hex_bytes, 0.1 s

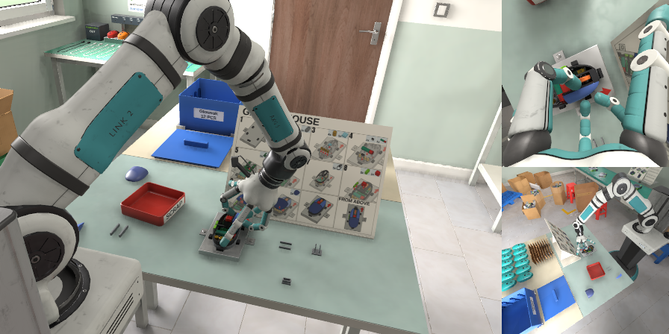R 9 617 802, -44 89 13, 90 44 2, 31, tips 0 -24 132, 109 -35 133, 13 19 133, -14 19 133, -113 -37 129. Base. Camera 659, 3 50 87, 100 -7 0

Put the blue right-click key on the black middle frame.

7E07E27F6800800800CE0800800800800800800800800800800800800800800800800800800
